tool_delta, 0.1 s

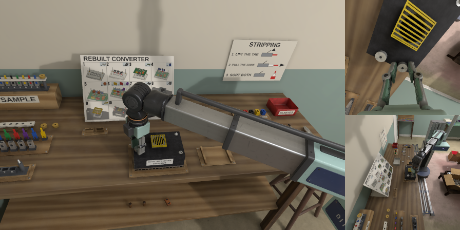R -69 646 570, 0 100 -1, 66 0 -75, 29. Base. Camera 753, 6 64 76, 100 -9 0

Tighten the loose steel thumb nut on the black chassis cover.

R500500500500500417500 B500500500
